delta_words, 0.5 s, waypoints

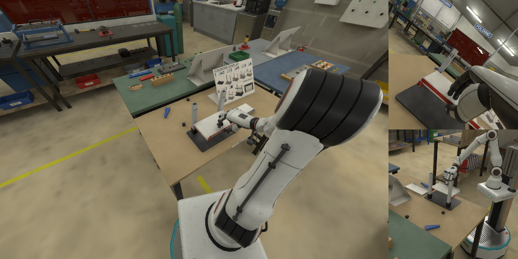R 178 621 549, -29 90 32, -63 -43 65, 21, tips 21 45 176, 33 88 178, 9 87 177, -14 57 94, -30 55 85. Base. Head -11 49. Camera 756, 0 76 65, 100 0 0

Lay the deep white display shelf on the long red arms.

R left 4 up 2 away 6 tipaway 0 open 1t500501500i500500500m500501501r500500500l500500500 B500500500
